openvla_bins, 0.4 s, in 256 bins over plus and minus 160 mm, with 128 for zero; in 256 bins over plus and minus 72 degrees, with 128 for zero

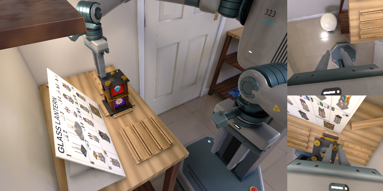R -192 -102 780, 0 75 66, -62 -52 59, 22. L 226 173 485, 1 75 66, -50 -57 65, 46. Base. Camera 630, -1 -75 -66

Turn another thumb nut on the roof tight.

128 128 128 128 191 184 28 128 128 128 128 128 128 91 128 128 128
